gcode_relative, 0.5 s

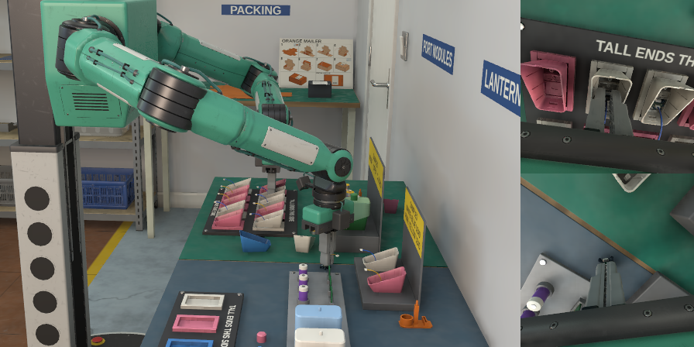R 610 -373 823, 0 0 -100, 69 73 1, 1. L 470 51 831, -1 0 -100, 0 -100 0, 7. Base. Camera 560 -1728 1382, -6 96 -27, 100 7 1

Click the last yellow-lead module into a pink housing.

T1 G91 G1 X-2.1 Y2.0 Z56.7 A0.1 B0.1 C-1.5 S0.0
T2 G91 G1 X6.0 Y6.8 Z51.0 A0.1 B-0.1 C-3.1 S8.3
